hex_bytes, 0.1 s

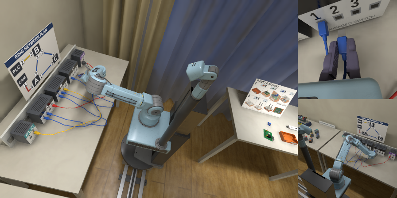R -321 1026 960, -80 57 21, 26 0 97, 15. Base. Camera 1105, 18 77 61, 97 -22 0

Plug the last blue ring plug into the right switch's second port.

80B7FD85982B7FE7DEFE7800800800
